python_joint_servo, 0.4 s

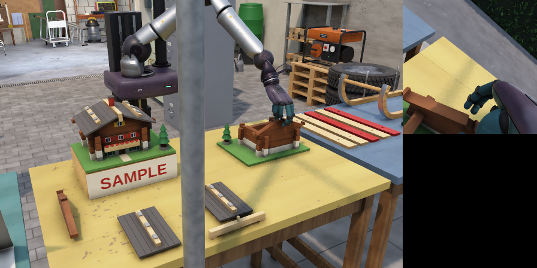R joints -66 53 -29 87 -14 21 65, 524 386 139, -2 1 -100, 100 -2 -2, 37, tips 14 21 124, 24 73 125, 6 72 125, -10 40 66, -21 39 60. Torso joints 793. Base. Camera 1502 -489 616, -81 44 -38, 48 88 0
arm.servo_j([-1.149, 0.922, -0.511, 1.512, -0.236, 0.369, 1.132])
arm.gripper.move(0.037)
arm.move_thumb(0.014, 0.021, 0.124)
arm.move_index(0.024, 0.073, 0.125)
arm.move_middle(0.006, 0.072, 0.125)
arm.move_ring(-0.010, 0.040, 0.066)
arm.move_little(-0.021, 0.039, 0.060)
torso.move(0.793)
base.move(0.000, 0.000, 0.000)

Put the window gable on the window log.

arm.servo_j([-1.135, 0.824, -0.508, 1.551, -0.270, 0.434, 1.127])
arm.move_thumb(0.015, 0.020, 0.124)
arm.move_middle(0.006, 0.073, 0.125)
arm.move_ring(-0.010, 0.041, 0.066)
torso.move(0.792)
